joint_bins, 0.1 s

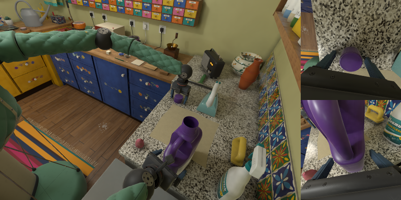R joints -66 120 43 114 -153 15 -108, 827 -310 83, 70 43 -56, 53 -85 0, 110. L joints 92 15 -112 49 106 -75 71, 1045 113 18, 0 0 -100, 62 -79 0, 88. Torso joints 681. Camera 660 -534 639, 21 72 -66, 97 -24 5

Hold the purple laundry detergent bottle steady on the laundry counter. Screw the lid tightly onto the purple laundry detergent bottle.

128 128 128 128 128 128 128 255 128 128 128 127 128 128 128 204 128
